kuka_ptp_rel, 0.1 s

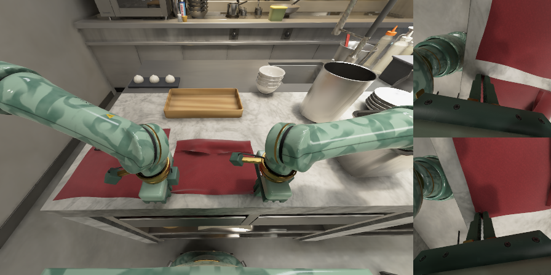R joints 97 44 -99 141 113 -101 40, 306 -148 13, 1 0 -100, 100 -2 1, 7. L joints 115 30 -117 138 109 -79 38, 304 112 13, 1 0 -100, 100 -1 1, 7. Torso joints 314. Base. Head 0 49. Camera 152 0 417, 66 0 -75, 0 -100 0

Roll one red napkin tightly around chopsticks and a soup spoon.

R: PTP_REL {A1 -0.01, A2 0.00, A3 0.03, A4 -0.17, A5 -0.01, A6 -0.01, A7 -0.18}
R: GRIP(5.8)
L: PTP_REL {A1 -0.08, A2 -0.02, A3 -0.03, A4 -0.20, A5 -0.08, A6 -0.02, A7 -0.16}
L: GRIP(6.1)
